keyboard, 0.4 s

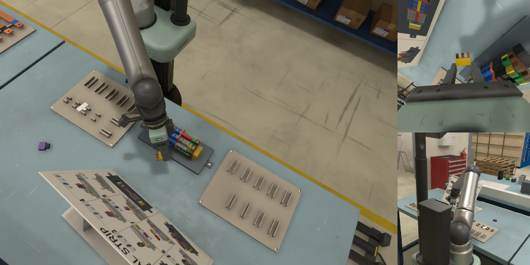R -15 767 369, 24 92 -32, -14 36 92, 34. Base. Camera 840, 10 86 50, 99 -12 0

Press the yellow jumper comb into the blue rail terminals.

> d8 r22 w8 k8 e25 l18 x34
